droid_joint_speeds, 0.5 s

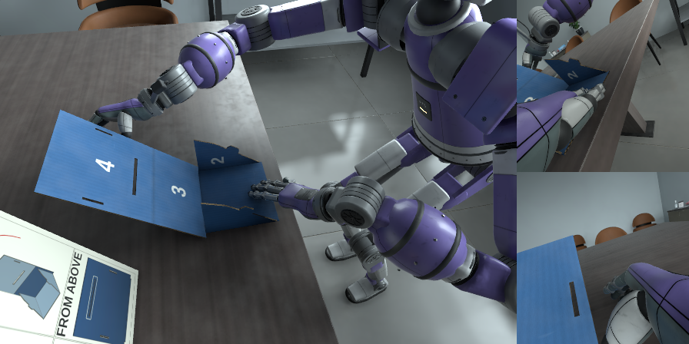R joints 104 35 -77 74 19 -34 121, 779 -127 92, 53 60 -59, 81 -57 14, 96, tips 15 -12 123, 21 106 124, 4 106 125, -12 107 122. L joints 45 48 -29 130 55 -61 -11, 411 94 -26, 9 -12 -99, -52 84 -15, 30, tips 56 -104 74, 27 -144 96, 4 -154 102, -18 -145 97. Torso joints 289. Base. Camera 641 478 600, -24 -63 -74, -94 34 2

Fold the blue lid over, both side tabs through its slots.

[0.51, 0.17, -0.14, 0.40, 1.24, -0.57, -0.65, 0.00, 0.002, -0.002, 0.000, 0.000, 0.000, 0.000, 0.000, 0.000, 0.000, 0.000, 0.000, 0.000, 0.00, 0.00, 0.00, 0.00, 0.00, 0.00, 0.00, 0.84, 0.000, 0.000, 0.000, 0.000, 0.000, 0.000, 0.000, 0.002, 0.002, 0.000, 0.000, 0.000, 0.000, 0.000, 0.000, 0.000]
